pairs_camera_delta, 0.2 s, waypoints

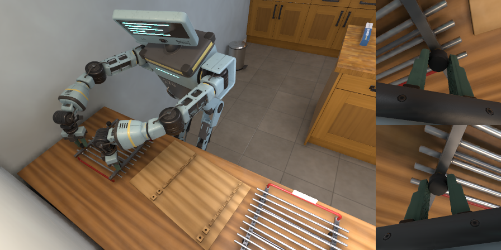R -590 110 1178, 8 70 71, 100 -7 -3, 26. L -353 204 1062, 8 70 71, 31 66 -68, 27. Base. Camera 1754, -8 -70 -71

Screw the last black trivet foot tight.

R: position x=+0 y=+0 z=+0 rotation rx=+0.0 ry=+0.1 rz=+0.0 grip=-26 | L: position x=-1 y=+0 z=+0 rotation rx=+0.3 ry=-0.1 rz=+0.1 grip=-27 | base forward=+0 left=+0 turn_left=+0.0
